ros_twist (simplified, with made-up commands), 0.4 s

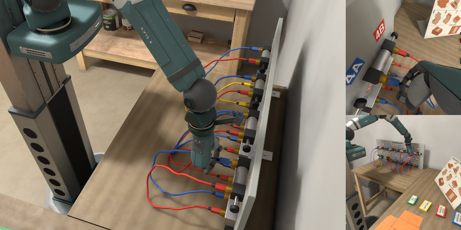R 656 -227 199, 32 52 -79, -22 -78 -59, 0, tips 18 38 106, 19 53 108, 7 45 63. Base. Camera 694 -741 874, -21 67 -71, 95 30 0

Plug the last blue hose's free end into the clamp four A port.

twist: {linear: {x: 0.037, y: 0.002, z: 0.009}, angular: {x: 0.00, y: 0.00, z: 0.00}}
gripper: {position: 0.000}
thumb: {thumb_x: 0.000, thumb_y: 0.000, thumb_z: 0.000}
index: {index_x: 0.000, index_y: 0.000, index_z: 0.000}
middle: {middle_x: 0.000, middle_y: 0.000, middle_z: 0.000}
cmd_vel: {linear: {x: -0.001, y: 0.000}, angular: {z: -0.003}}
